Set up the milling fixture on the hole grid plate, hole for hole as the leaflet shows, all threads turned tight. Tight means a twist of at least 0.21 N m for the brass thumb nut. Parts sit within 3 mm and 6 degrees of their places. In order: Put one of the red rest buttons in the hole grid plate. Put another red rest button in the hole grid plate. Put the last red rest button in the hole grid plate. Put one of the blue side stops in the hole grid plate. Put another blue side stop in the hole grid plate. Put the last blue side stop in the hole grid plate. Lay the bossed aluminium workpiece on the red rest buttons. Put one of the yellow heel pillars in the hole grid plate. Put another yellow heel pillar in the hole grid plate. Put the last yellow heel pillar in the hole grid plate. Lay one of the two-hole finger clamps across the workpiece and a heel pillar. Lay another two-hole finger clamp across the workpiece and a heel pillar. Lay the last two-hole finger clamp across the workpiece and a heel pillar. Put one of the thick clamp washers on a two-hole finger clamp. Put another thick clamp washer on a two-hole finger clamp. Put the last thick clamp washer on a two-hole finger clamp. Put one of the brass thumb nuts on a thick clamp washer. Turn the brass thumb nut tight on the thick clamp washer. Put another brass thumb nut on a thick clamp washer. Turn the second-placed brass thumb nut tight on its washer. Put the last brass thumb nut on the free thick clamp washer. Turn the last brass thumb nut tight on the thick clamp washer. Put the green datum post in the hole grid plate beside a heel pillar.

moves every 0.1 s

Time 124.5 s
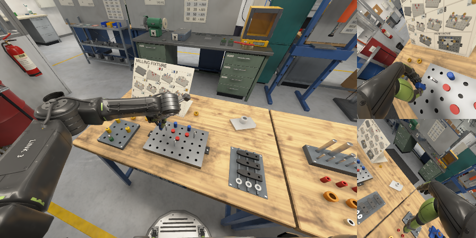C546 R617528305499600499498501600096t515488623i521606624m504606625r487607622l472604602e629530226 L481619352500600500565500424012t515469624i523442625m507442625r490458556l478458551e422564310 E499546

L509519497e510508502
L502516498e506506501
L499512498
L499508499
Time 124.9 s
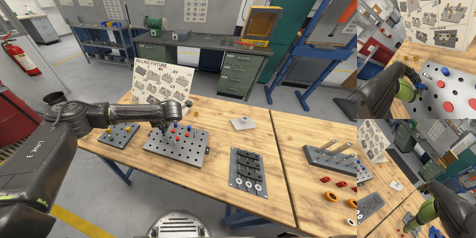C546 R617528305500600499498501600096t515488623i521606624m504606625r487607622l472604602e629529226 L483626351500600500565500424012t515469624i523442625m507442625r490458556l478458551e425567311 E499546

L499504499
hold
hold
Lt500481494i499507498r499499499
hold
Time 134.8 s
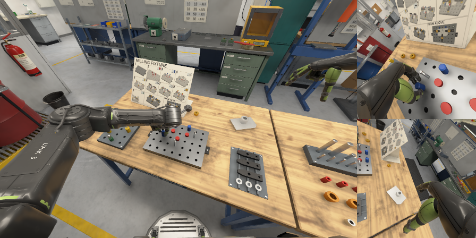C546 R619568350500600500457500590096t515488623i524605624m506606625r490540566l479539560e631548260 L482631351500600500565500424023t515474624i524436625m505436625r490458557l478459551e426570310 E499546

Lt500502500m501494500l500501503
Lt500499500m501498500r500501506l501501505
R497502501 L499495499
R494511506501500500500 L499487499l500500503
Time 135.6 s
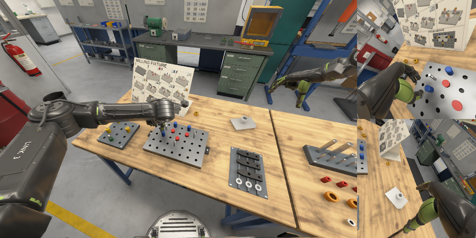C546 R612585360500600500457500590096t515488623i524605624m506606625r490540566l479539560e629551264 L477621351500600500553500415027t515474624i524432625m506432625r490459565l478460558e419565309 E499546

R482544525 L459481495500521500500e448482477
R482545524 L454483494499521499500e445485469
R484545524 L452486494499521499500l500501501e446489462
R485544523 L451487495500524499500e448490455
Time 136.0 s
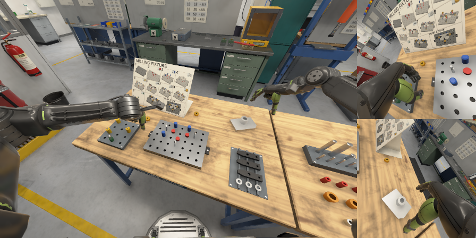C546 R606606371500600500457500590096t515488623i524605624m506606625r490540566l479539560e626556274 L457615349500600500523500403027t515474624i524432625m506432625r490459566l478461560e395559295 E499546

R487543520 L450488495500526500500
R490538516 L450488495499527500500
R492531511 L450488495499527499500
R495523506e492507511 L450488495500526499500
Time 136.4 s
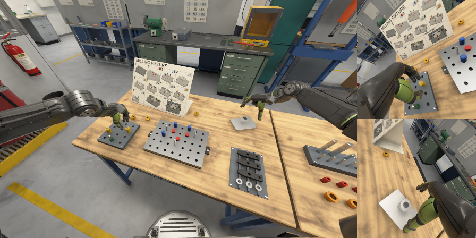C546 R602623377499600500457500590096t515488623i524605624m506606625r490540566l479539560e621563282 L435610348500600499482499402027t515474624i524432625m506432625r490459566l478461560e377556272 E499546

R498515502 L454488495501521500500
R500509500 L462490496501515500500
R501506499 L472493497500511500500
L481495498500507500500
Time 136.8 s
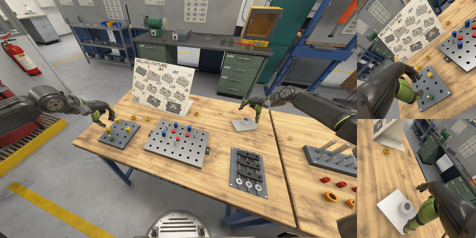C546 R602627378500600500457500590096t515488623i524605624m506606625r490540566l479539560e620564283 L420606347500600501462501408027t515474624i524432625m506432625r490459566l478461560e371556259 E499546

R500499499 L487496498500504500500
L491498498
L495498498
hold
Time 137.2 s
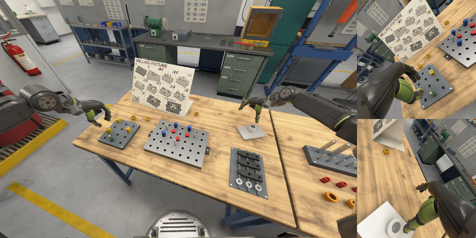C546 R602627378500600500457500590096t515488623i524605624m506606625r490540566l479539560e620564283 L417606347500600500460500409027t515474624i524432625m506432625r490459566l478461560e370556257 E499546

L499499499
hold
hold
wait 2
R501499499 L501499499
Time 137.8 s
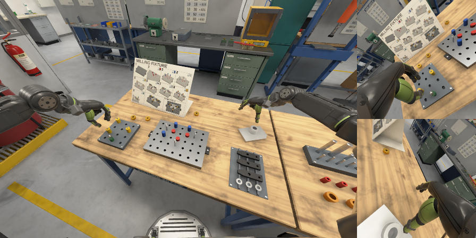C546 R602627378500600500457500590096t515488623i524605624m506606625r490540566l479539560e620564283 L417606347500600500460500408027t515474624i524432625m506432625r490459566l478461560e370556257 E499546

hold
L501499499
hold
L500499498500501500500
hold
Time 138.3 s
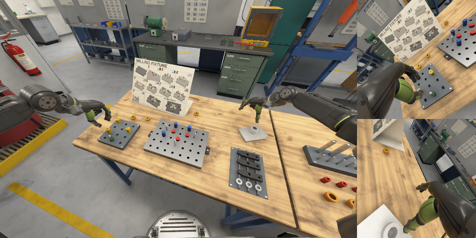C546 R602627378500600500457500590096t515488623i524605624m506606625r490540566l479539560e620564283 L417606347500600500459500409027t515474624i524432625m506432625r490459566l478461560e370556257 E499546

L500499499
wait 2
R502499488t500504501i500494501m500495500
R505499476t500512501i500485501m500488500
R509499468500500499500t500511501i500486501m500488500
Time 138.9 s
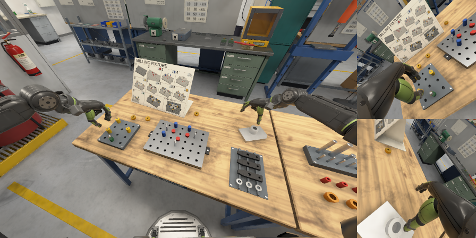C546 R603627373500600500457500590092t515493624i524598626m506601625r490540566l479539560e623564278 L417606347500600500459500409027t515474624i524432625m506432625r490459566l478461560e371556257 E499546

R509499465t500513500i500489500m500488500
R507499471t500512500i500489500m500488500
R504499480t500513500i500490500m500488500
R502500488t500506500i500498500m500498500
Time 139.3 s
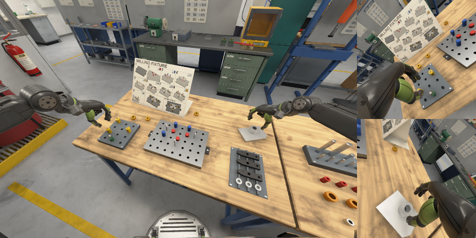C546 R606627361501600501457500590060t515508624i524583626m506585625r490540566l479539560e629563268 L417606347500600500459500409027t515474624i524432625m506432625r490459566l478461560e370556258 E499546

R501500492t501518499i499493500m500492499r500500498l500500498
R500499495t500504500i500497500m500497500r500500499l500500499
Rt501517497i499489498m500489498r500500498l500500498
Rt499494500i500502499m500500501r500500501l500500501
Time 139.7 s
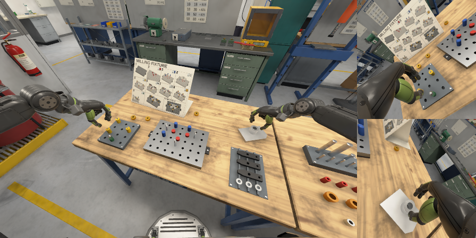C546 R607627359500600500457500590043t516520624i523577625m506579625r490540565l479539558e630562265 L417606347500600500459500409027t515474624i524432625m506432625r490459566l478461560e370556257 E499546

Ri500504500
Rm500504501
hold
hold
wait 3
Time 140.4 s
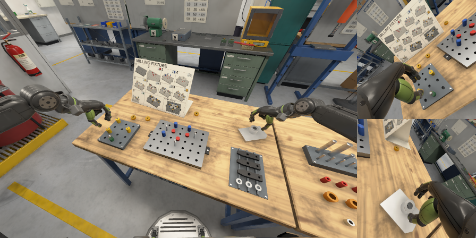C546 R607627359500600500457500590051t515514624i523580625m506580625r490540566l479539559e630562265 L417606347500600500459500409027t515474624i524432625m506432625r490459566l478461560e370556258 E499546

R500508499
R500517499
R500518499
R499515499
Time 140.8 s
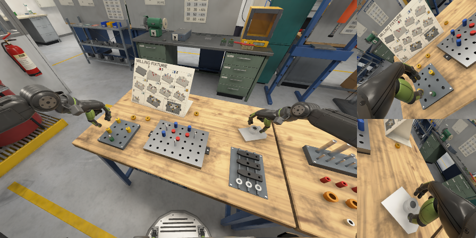C546 R607633359500600500457500590051t515514624i523580625m506580625r490540566l479539559e629564266 L417606347500600500459500409027t515474624i524432625m506432625r490459566l478461560e370556257 E499546

R500511499
R500507499
hold
R500500499
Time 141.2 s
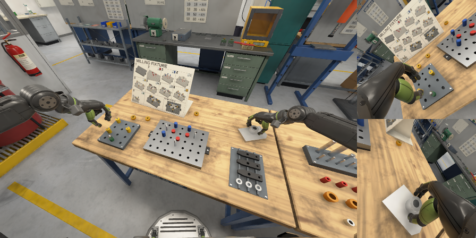C546 R607637359500600500457500590051t515514624i523580625m506580625r490540566l479539559e629565267 L417606347500600500459500409027t515474624i524432625m506432625r490459566l478461560e370556257 E499546

hold
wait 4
Rt500506500i500495500m500495500
hold
Ri500495500m500495500
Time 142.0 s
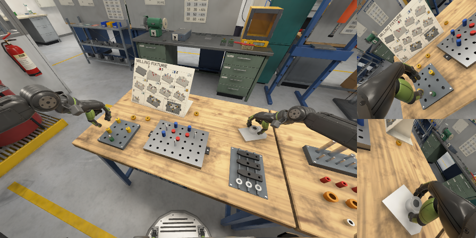C546 R607637359500600500457500590044t515518624i523577625m506577625r490540566l479539559e629566267 L417606347500600500459500409027t515474624i524432625m506432625r490459566l478461560e370556257 E499546

Rt500504500i500495500m500495500
Rt500503500i500495500m500495500
Rt500503500i500495500m500495500
Rt501500500i500499500m500499500
Rt501511498i500495499m500495498r500500499l500500499
Rt502523494i499489497m500490496r500500497l500500497
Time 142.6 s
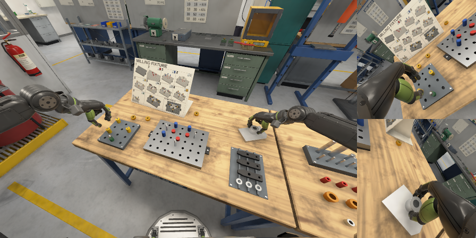C546 R607637359500600500457500590037t515520624i524573626m506572626r490540566l479539559e629566267 L417606347500600500459500409027t515474624i524432625m506432625r490459566l478461560e370556257 E499546

Rt503531490i498485496m500486494l501500497
R499496499i498485496m500486495r500500497
R499491499500500501500t503530490i498484496m500485495r500500497l501501498
R498485499l501501498
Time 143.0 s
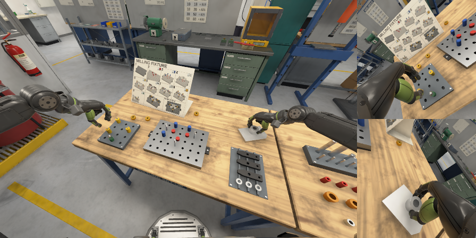C546 R606637359500600500457500590033t515523624i524572625m506571625r490540562l479539556e629565267 L417606347500600500459500409027t515474624i524432625m506432625r490459566l478461560e370556257 E499546

R495478499500502500500r500500497l500500498
R485474498500503500500r500500497l500500498e502489498
R474474498501504500500e501490500
R463477498500505500500r500501498l500501498e499492504
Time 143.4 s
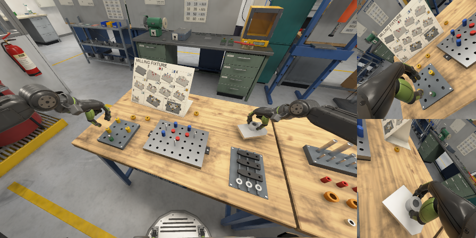C546 R600627359500600500460500592033t515523624i524572625m506571625r490540559l479540553e630561265 L417605347500600500459500409027t515474624i524432625m506432625r490459566l478461560e370556257 E499546

R456479497500505500500
R451481497500505500500
R448483496500506500500r500501499l500501499
R447484496500507500500
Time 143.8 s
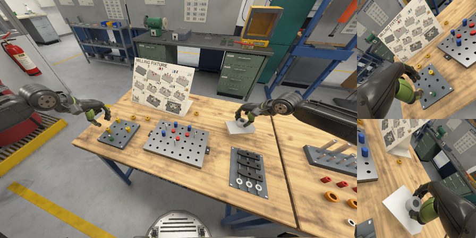C546 R580620357500600500468500595033t515523624i524572625m506571625r490541557l478541552e628559270 L417605347500600500459500409027t515474624i524432625m506432625r490459566l478461560e370556257 E499546

R448485496500507501500
R448485496500508501500r499501499e483496529
R447484496500508500500e480493532
R448484496500508500500e475493535
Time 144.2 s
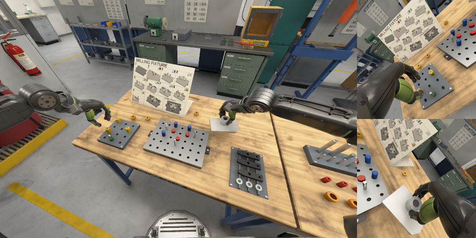C546 R557614356500600500479500598033t515523624i524572625m506571625r490542556l478542551e621557282 L417605347500600500459500409027t515474624i524432625m506432625r490459566l478461560e370556257 E499546

R448485495499508500500
R448485495500508501500
R448485495500508501500
R449485495500507500500e459494533
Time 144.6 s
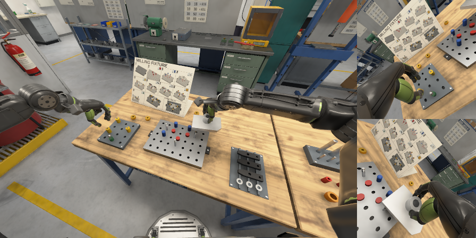C546 R534609354499600500491500600033t515523624i524572625m506571625r490542556l478542551e607556297 L417605347500600500459500409027t515474624i524432625m506432625r490459566l478461560e371556257 E499546

R449486496500506500500e457493530
R452489496500505500500e455492526
R457494496500505500500e458496521 Le502498503
R467499496500504500500e466502515
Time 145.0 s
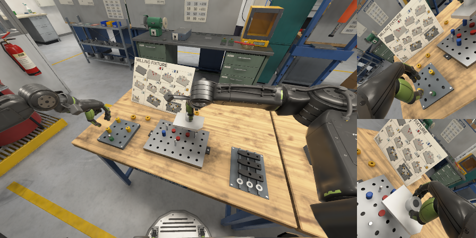C546 R513606353500600500500500600033t515523624i524572625m506570625r490542556l478542551e588553309 L417605346500600500459500409027t515474624i524432625m506432625r490459566l478461560e371555257 E499546

R477503497500504501500e474503510
R487509498500503501500e483506506
R495511499e491507503
R500510499e497505501
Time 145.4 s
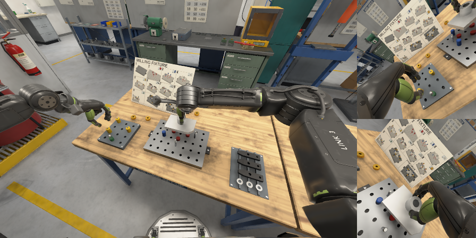C546 R505610353500600500504501600033t515523624i524572625m506570625r490542556l478542551e581556312 L417606346500600500459500409027t515474624i524432625m506432625r490459566l478461560e371555257 E499546

R502506499
R501502498
R501499498500501500500
hold
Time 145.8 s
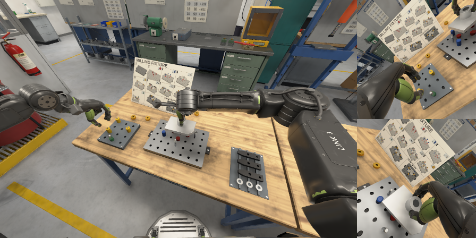C546 R505613352500600500504500600033t515523624i524572625m506570625r490542556l478542551e580557312 L417605346500600500459500409027t515474624i524432625m506432625r490459566l478461560e371555257 E499546

hold
R501497499
hold
hold
